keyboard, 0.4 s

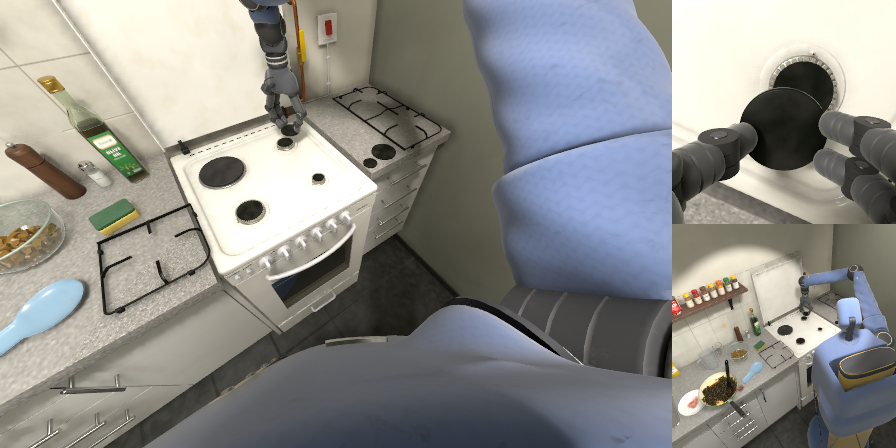R -164 443 745, 2 100 -1, -86 2 51, 43, tips 0 -31 179, 15 34 178, -15 33 178. Base. Camera 513, 0 82 57, 100 0 0

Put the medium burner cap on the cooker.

> a23 f28 s6 x14
